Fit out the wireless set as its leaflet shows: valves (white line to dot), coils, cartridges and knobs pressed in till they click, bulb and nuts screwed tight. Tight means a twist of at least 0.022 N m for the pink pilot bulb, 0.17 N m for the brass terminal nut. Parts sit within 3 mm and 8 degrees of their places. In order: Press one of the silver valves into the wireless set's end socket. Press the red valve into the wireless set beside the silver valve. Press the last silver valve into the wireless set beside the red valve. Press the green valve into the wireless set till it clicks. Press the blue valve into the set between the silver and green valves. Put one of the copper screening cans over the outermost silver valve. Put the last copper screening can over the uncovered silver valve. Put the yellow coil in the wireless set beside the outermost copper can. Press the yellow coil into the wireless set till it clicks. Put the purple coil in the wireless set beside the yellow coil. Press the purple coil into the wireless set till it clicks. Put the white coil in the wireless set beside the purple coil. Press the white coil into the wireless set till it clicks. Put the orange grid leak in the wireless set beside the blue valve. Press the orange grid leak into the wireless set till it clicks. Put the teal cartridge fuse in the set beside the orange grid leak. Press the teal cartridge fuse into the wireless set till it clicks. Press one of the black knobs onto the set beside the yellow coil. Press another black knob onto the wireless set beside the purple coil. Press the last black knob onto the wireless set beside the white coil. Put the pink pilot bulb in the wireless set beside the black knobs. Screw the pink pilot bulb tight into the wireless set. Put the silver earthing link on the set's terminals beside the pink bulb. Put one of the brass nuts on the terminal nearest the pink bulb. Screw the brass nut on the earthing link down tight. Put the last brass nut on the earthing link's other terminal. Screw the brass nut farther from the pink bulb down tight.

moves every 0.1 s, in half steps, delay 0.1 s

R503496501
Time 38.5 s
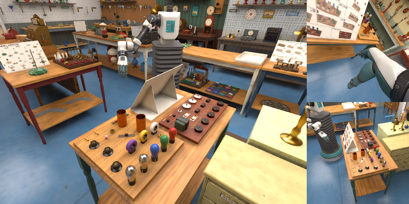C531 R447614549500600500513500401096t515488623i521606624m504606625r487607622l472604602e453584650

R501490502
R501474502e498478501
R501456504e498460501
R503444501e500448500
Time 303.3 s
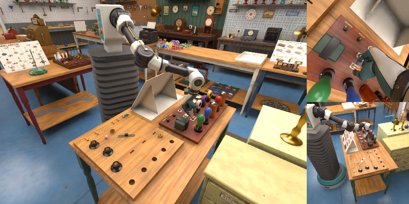C531 R561636444541585469436552557011t515528624i515566625m507543574r490540565l478540558e487554465

R530450521
R529472518l500499501
Rl501499501
hold
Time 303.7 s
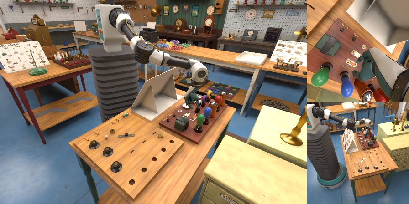C531 R565626447541586469436552557014t515526624i515568625m507543574r490540566l478540559e489549464

hold
hold
hold
hold
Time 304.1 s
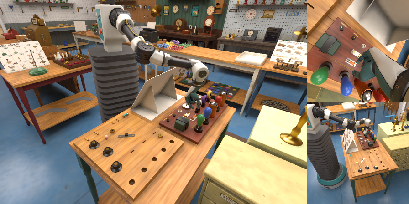C531 R566626447541586469436552557014t515526624i515568625m507543574r490540566l479539559e489549464

B495500500
B487501501
B478502503
B469503504
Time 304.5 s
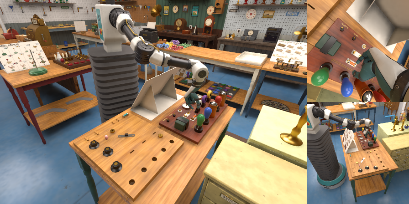C531 R565626447541586469436551557014t515526624i515568625m507543574r490540566l479539559e487549463

B459504504
B452505504
B446505505
B441505506
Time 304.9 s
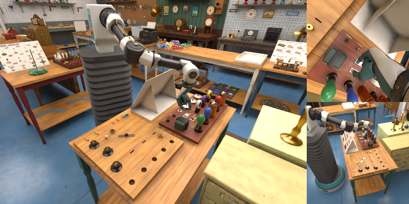C531 R549626442542586469435551556014t515526624i515568625m507543574r490540566l479539559e472549457

B436506507
B433506507
B433506507
B432506507
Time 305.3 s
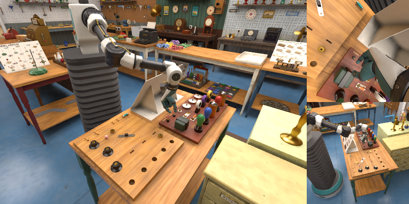C531 R526626435542586470434552555014t515526624i515568625m507543574r490540566l479539559e449549449

B432506507
B435506506
B439506506
B444505506
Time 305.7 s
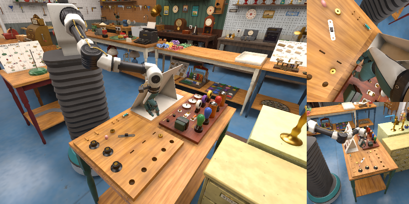C531 R501626426543586471433552554014t515526624i515568625m507543574r490540566l479539559e424549439

B451504505
B456504504
B465504504
B474503503
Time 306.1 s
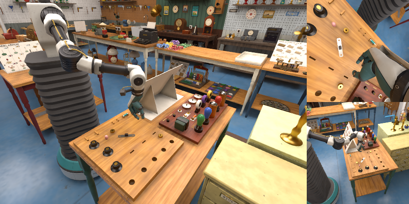C531 R482626419544586472433552553014t515526624i515568625m507543574r490540566l479539559e405550431

B483502502
B492501501
hold
hold
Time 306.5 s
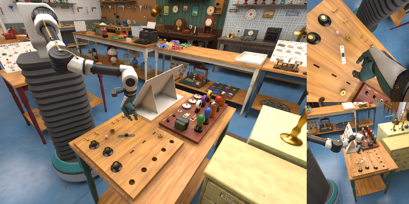C531 R475626416544585472432552552014t515526624i515568625m507543574r490540566l479539559e398550428

hold
hold
hold
hold
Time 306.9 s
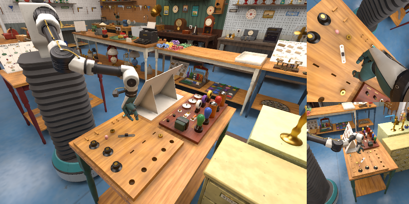C531 R476626417543586472432552552014t515526624i515568625m507543574r490540566l479539559e398549427

hold
hold
R484500528505502509500i500501500
R468504557510502518500t500499500
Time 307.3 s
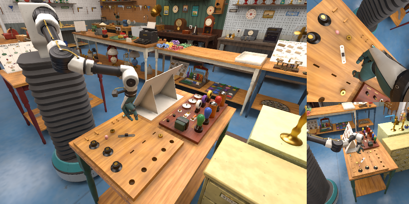C531 R476626417544586472432552552014t515526624i515568625m507543574r490540566l479539559e398549427

R458506582516502524500
R453506587518504528500
R453508587518504528500
R456508584517504526500
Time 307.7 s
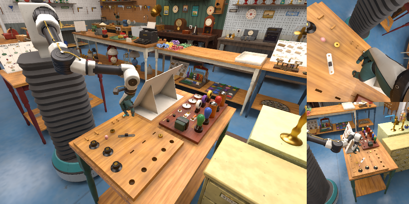C531 R468628431530593480427536558016t515525624i515568625m507543574r490540566l479539559e398553430

R461508574514504523500
R468504561513504519500
R474504549509502516500
R480502536508502512500
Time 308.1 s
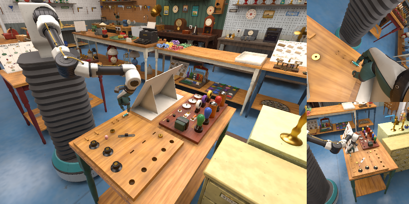C531 R460630446514598489424517562016t515525624i515568625m507543574r490540566l479539559e398559434

R486500522
R493498511503500503500
R499496503
hold
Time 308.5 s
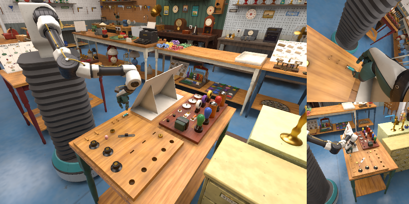C531 R457631451508599493423511563016t515525624i515568625m507543574r490540566l479539559e398561436

hold
hold
R498516501
R498536501
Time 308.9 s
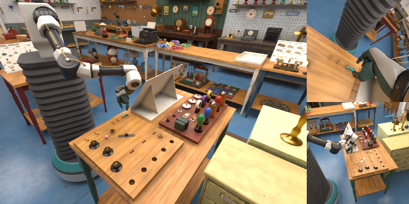C531 R458631451508599494423510563016t515525624i515568625m507543574r490540566l479539559e399561436

R499546503498498501500
R501542504
R499534503
R499526503
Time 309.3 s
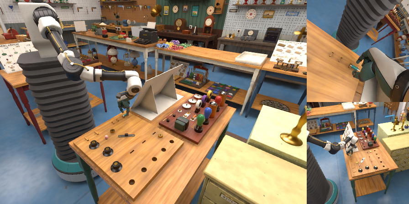C531 R458640451508599493423510563016t515525624i515568625m507543574r490540566l479539559e400567443

R498514501
hold
hold
hold
Rt500504500i499497500
